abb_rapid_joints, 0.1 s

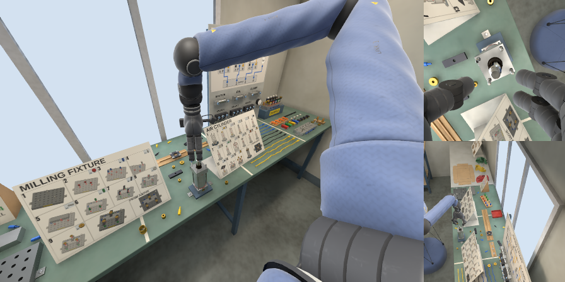R joints 136 42 -120 129 -72 27 15, 586 -211 255, 0 -1 -100, -92 39 0, 50, tips 0 -37 176, 15 36 178, -15 36 178. Torso joints 640. Base. Camera 133 -48 634, 73 -39 -57, -47 -88 0
MoveAbsJ [135.5,42.0,-119.6,128.6,-72.4,27.0,14.8], vmax, fine, tool0;
g_MoveTo 50.0;
Set_thumb [0.0,-36.8,176.4];
Set_index [15.2,35.8,177.8];
Set_middle [-15.2,35.5,177.9];
Set_torso [639.8];
Set_base [0.0,0.0,0.0];

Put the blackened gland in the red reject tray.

MoveAbsJ [134.3,42.0,-119.8,129.0,-71.9,25.5,15.2], vmax, fine, tool0;
g_MoveTo 34.8;
Set_thumb [0.0,-29.8,176.3];
Set_index [15.2,29.6,177.8];
Set_middle [-15.2,29.3,177.9];
